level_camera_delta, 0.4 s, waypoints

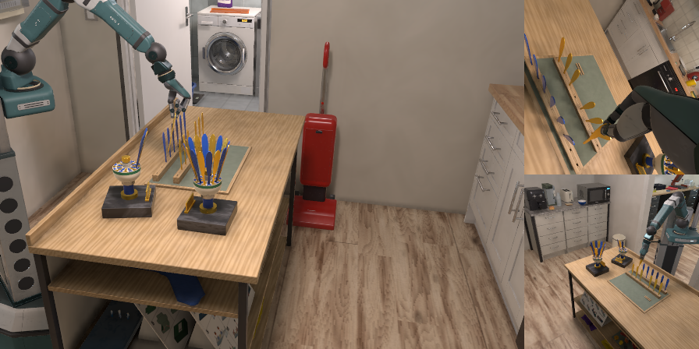R -305 651 1790, -22 96 -17, 96 25 16, 0, tips 15 38 125, 17 50 125, 6 44 63. Base. Camera 882, 1 45 90, 100 -3 0

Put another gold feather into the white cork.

R464467398487458530500t501510496i501495498m500500500 B500500500
